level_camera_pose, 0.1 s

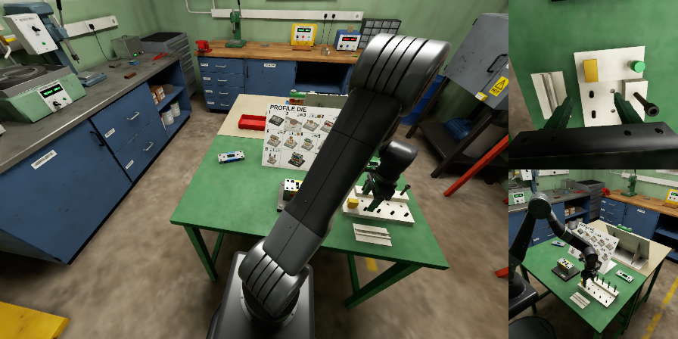R 433 599 441, -1 100 0, 18 0 98, 68. Base. Camera 1538, 0 70 71, 100 0 0
R608650360499600500518500598068 B500500500

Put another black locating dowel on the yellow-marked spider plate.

R610652359500600500518500598068
